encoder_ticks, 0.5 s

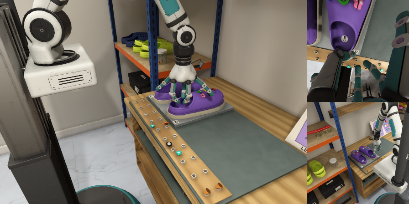R joints 17 31 121 1 28 113, 480 -129 133, 0 1 -100, -66 -75 -1, 30, tips 0 -23 147, 112 -36 129, 13 18 147, -13 19 147, -113 -37 129. Torso joints 823. Base. Camera 84 -767 541, 34 80 -49, 91 -41 -5
2246,2397,3429,2060,2364,3331,30,0,-23,147,112,-36,129,13,18,147,-13,19,147,-113,-37,129,823,0,0,2048

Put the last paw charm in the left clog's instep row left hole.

2392,2390,3511,2046,2290,3658,30,0,-23,147,112,-37,129,13,19,147,-13,19,147,-112,-37,129,823,0,0,2048
